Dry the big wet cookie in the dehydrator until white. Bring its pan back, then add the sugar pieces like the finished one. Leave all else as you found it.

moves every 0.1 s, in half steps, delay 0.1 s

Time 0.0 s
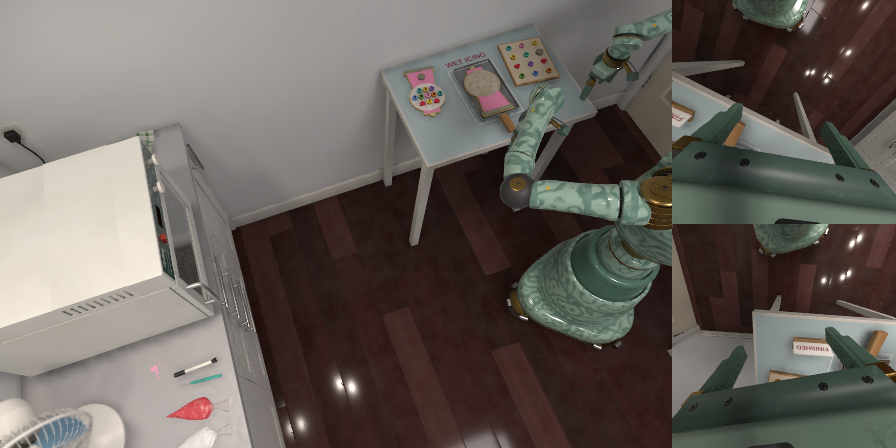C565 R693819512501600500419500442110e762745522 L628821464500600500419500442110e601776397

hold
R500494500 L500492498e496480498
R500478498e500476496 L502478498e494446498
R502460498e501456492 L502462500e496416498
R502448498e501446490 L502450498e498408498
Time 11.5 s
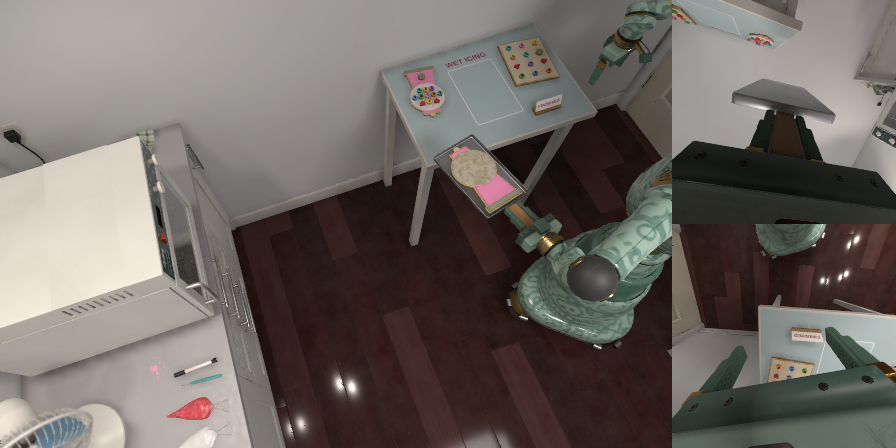C565 R693801512501600500419501442110e762725519 L603803396447511584415500447028e616730322

L490484451502496502500
L494490473
L497494490504498502500
hold
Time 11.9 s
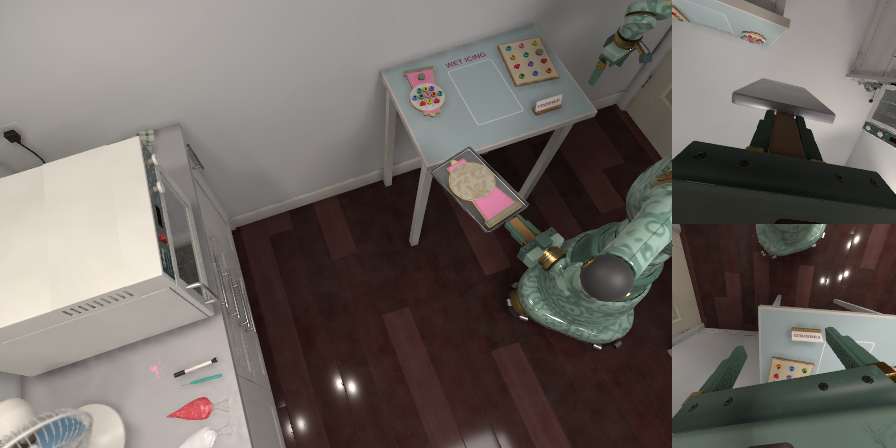C565 R693801512501600500419501442110e762725519 L601800388446512583416499445028e617726321

L500496500506500502500
hold
L502496500506500504500
hold
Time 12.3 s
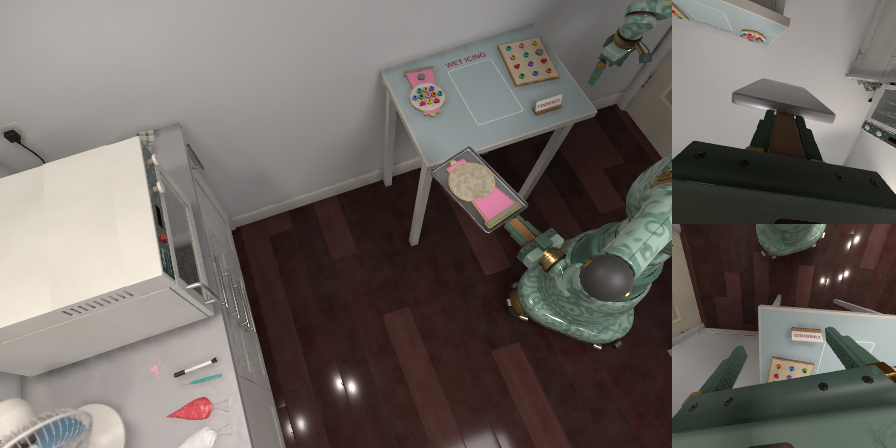C565 R693801512501600500419501442110e762725519 L601800388445511583416500445028e617726321

hold
L500496500
hold
L500494500
hold
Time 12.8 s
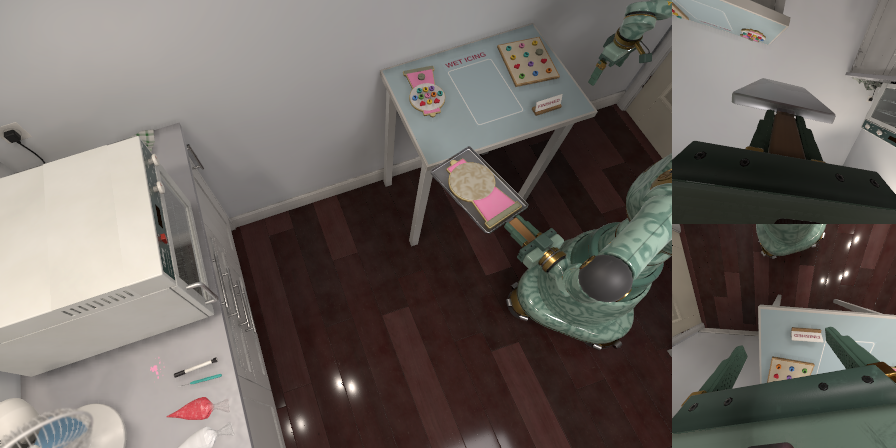C565 R693801512501600500419501442110e762725519 L601800388445510583416500445028e617727321

hold
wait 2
B502501501
L500494500506500502500 B504503503
Le504500494 B505505504
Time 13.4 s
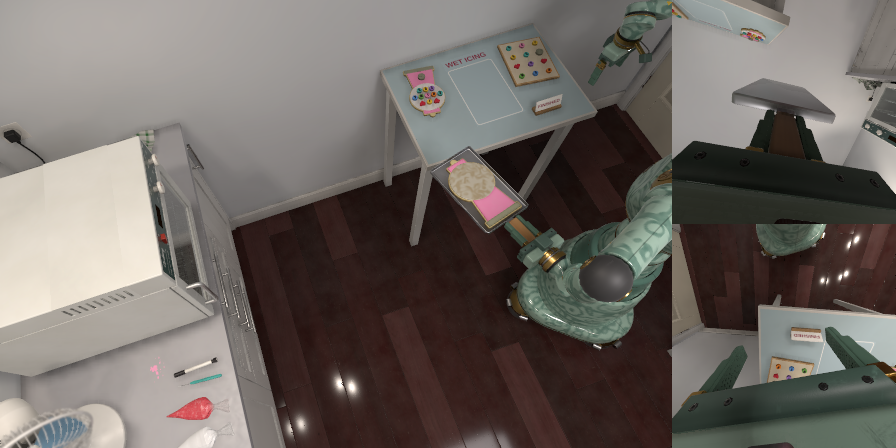C565 R693801512501600500419500442110e762725519 L601800387445510583417500445028e617727321

B507506506
B509508507
B511509509
B513511510
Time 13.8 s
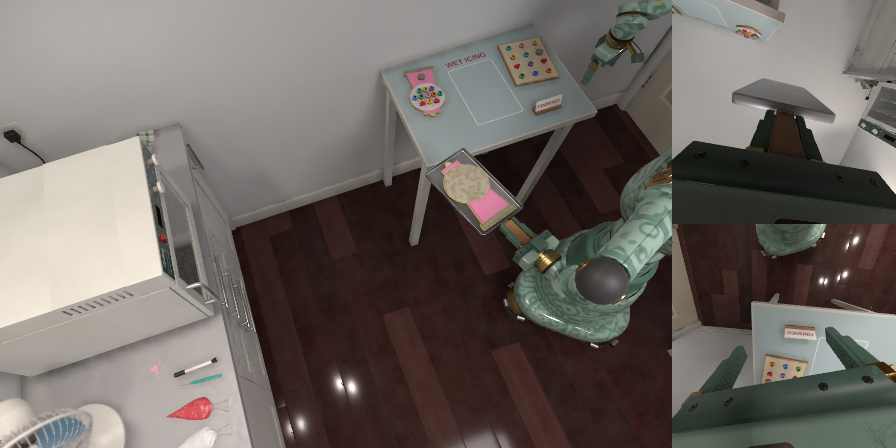C565 R686801512501600500420500440110e756725520 L597800386444509582418500443028e615727320

R500500500 B515512511
B516514512
B517516514
B519517515
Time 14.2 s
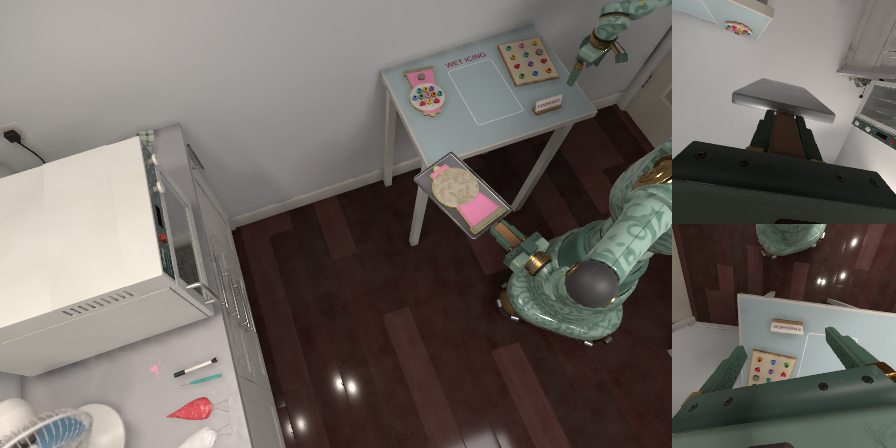C565 R675801513501600500422500437110e745725523 L589800384441509580420500441028e610727318

B521518516
B523519518
B524521519
B525522520
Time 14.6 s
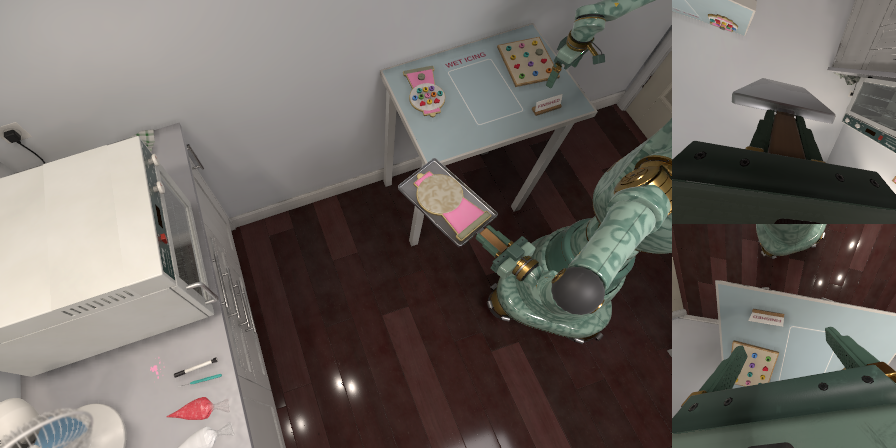C565 R657801513501600500425500434110e728725526 L578800379437509577423500437028e602727315

B526523521
B528524522
B529525522
B530526523
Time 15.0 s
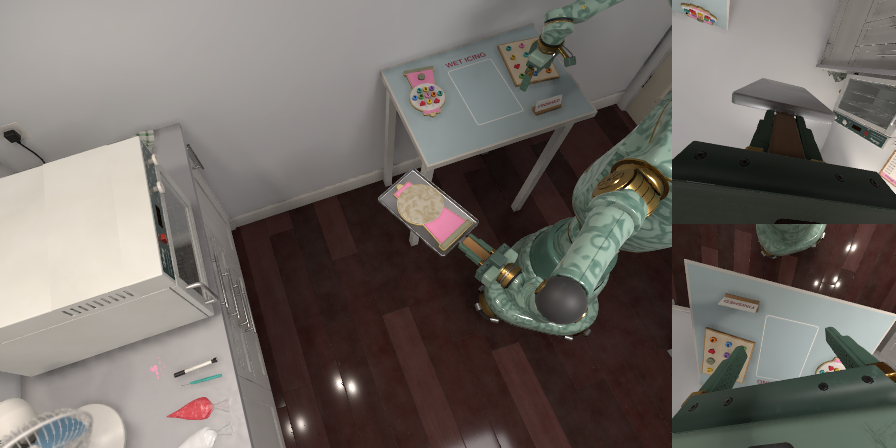C565 R636801511501600500429501429110e706725529 L565800373432509573427500432028e594727311

B531527525
B532528526
B533529526
B534530526
